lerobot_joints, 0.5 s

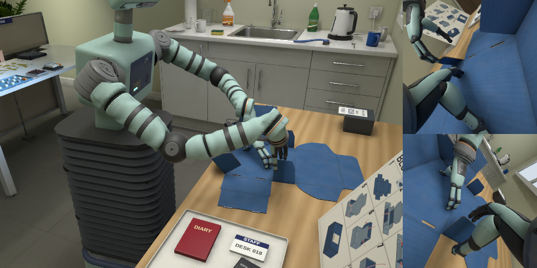R joints 60 18 -9 64 84 -102 -26, 631 -116 76, 13 -5 -99, 23 97 -2, 66, tips 13 -1 104, 17 78 105, 3 77 105. L joints 64 31 -64 86 64 -59 38, 547 -7 -2, 2 -1 -100, -69 73 -2, 81, tips 13 31 89, 18 -110 89, 3 -111 91. Torso joints 208. Base. Camera 615 -1030 658, -23 85 -48, 97 26 -1
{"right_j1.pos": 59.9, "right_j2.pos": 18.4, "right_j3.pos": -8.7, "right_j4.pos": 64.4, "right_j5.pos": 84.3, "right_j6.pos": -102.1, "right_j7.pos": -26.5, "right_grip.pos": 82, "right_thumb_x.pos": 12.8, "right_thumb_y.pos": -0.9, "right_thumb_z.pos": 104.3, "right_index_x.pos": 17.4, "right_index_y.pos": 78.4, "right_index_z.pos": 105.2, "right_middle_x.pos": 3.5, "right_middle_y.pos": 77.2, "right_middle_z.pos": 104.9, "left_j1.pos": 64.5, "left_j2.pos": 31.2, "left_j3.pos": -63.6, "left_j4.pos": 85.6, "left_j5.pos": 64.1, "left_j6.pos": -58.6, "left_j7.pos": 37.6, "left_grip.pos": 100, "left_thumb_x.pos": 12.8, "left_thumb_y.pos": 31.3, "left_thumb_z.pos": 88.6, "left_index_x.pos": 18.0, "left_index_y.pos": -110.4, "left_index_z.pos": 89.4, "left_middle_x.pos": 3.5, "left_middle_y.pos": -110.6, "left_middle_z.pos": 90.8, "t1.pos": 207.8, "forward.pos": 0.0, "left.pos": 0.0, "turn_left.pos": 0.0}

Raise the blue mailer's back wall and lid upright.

{"right_j1.pos": 69.0, "right_j2.pos": 17.1, "right_j3.pos": -6.3, "right_j4.pos": 42.4, "right_j5.pos": 87.3, "right_j6.pos": -98.9, "right_j7.pos": -46.7, "right_grip.pos": 46, "right_thumb_x.pos": 12.7, "right_thumb_y.pos": 13.3, "right_thumb_z.pos": 104.4, "right_index_x.pos": 17.4, "right_index_y.pos": 63.4, "right_index_z.pos": 105.2, "right_middle_x.pos": 3.5, "right_middle_y.pos": 63.9, "right_middle_z.pos": 105.0, "left_j1.pos": 64.6, "left_j2.pos": 30.8, "left_j3.pos": -64.1, "left_j4.pos": 84.5, "left_j5.pos": 65.1, "left_j6.pos": -58.9, "left_j7.pos": 37.0, "left_grip.pos": 100, "left_thumb_x.pos": 12.2, "left_thumb_y.pos": 29.3, "left_thumb_z.pos": 90.4, "left_index_x.pos": 17.8, "left_index_y.pos": -109.6, "left_index_z.pos": 89.2, "left_middle_x.pos": 3.9, "left_middle_y.pos": -98.4, "left_middle_z.pos": 97.1, "t1.pos": 207.3, "forward.pos": 0.2, "left.pos": 0.0, "turn_left.pos": 0.0}
